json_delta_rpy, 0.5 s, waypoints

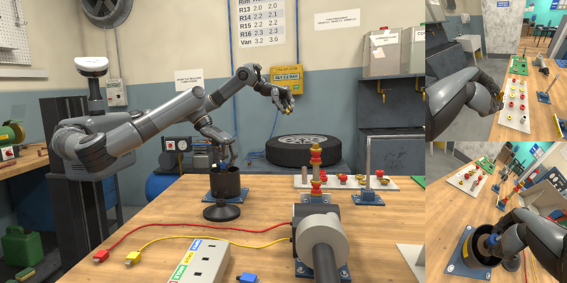R 610 -92 118, -1 0 -100, 99 -17 -1, 22, tips 16 26 124, 25 65 125, 6 64 124, -13 41 61. L 800 149 266, 34 -46 -82, -81 -59 0, 8, tips 17 -32 124, 25 -59 125, 6 -55 124, -14 -43 56. Base. Camera 902 -1044 374, -32 93 -18, 95 31 -7

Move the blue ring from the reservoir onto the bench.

{"right": {"position": {"x": -13.2, "y": -19.1, "z": 64.3}, "rotation": {"roll": 0.0, "pitch": 0.0, "yaw": -1.0}, "grip": 0.07, "thumb": {"thumb_x": 2.0, "thumb_y": 13.9, "thumb_z": -4.0}, "index": {"index_x": -1.0, "index_y": -6.5, "index_z": -1.8}, "middle": {"middle_x": 0.0, "middle_y": -5.8, "middle_z": -2.0}, "ring": {"ring_x": 0.0, "ring_y": 1.0, "ring_z": -3.9}}, "left": {"position": {"x": -0.2, "y": 0.0, "z": 0.2}, "grip": 0.00, "thumb": {"thumb_x": 2.4, "thumb_y": -11.1, "thumb_z": -3.1}, "index": {"index_x": -1.0, "index_y": 9.9, "index_z": -3.6}, "middle": {"middle_x": 0.0, "middle_y": 1.9, "middle_z": -1.3}, "ring": {"ring_x": 0.2, "ring_y": 0.4, "ring_z": 0.6}}, "base": {"forward": 0.1, "left": 0.0, "turn_left": 0.0}}
